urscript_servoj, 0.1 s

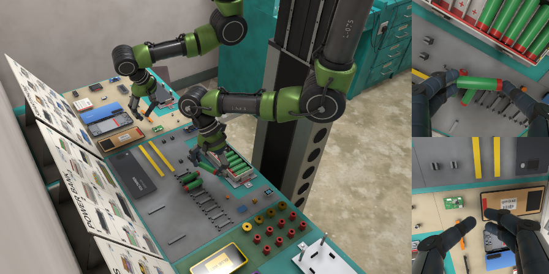R joints 18 -12 96 -11 -113 -20, 322 -314 892, 14 -1 -99, 99 1 14, 11, tips 0 -15 145, 12 14 146, -12 14 147. L joints -53 -6 85 -9 -114 -14, 258 10 869, 4 -6 -100, -39 92 -7, 60, tips 0 39 146, 12 -39 147, -12 -39 147. Torso joints 833. Base. Camera 695 623 1670, -42 -61 -67, -83 56 2
servoj([0.3119, -0.2134, 1.6681, -0.1915, -1.9754, -0.3488]) # right
rq_move(233) # right
set_thumb([0.000, -0.015, 0.145]) # right
set_index([0.012, 0.014, 0.146]) # right
set_middle([-0.012, 0.014, 0.147]) # right
servoj([-0.9302, -0.1085, 1.4903, -0.1638, -1.9859, -0.2474]) # left
rq_move(133) # left
set_thumb([0.000, 0.039, 0.146]) # left
set_index([0.012, -0.039, 0.147]) # left
set_middle([-0.012, -0.039, 0.147]) # left
set_torso([0.833])
set_base([0.000, 0.000, 0.0000])

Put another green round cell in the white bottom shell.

set_middle([-0.012, 0.013, 0.146]) # right
servoj([-1.1282, -0.1000, 1.4697, -0.3888, -1.9539, -0.6145]) # left
rq_move(163) # left
set_thumb([0.000, 0.034, 0.145]) # left
set_index([0.012, -0.034, 0.147]) # left
set_middle([-0.012, -0.035, 0.147]) # left
set_base([0.000, 0.000, 0.0001])
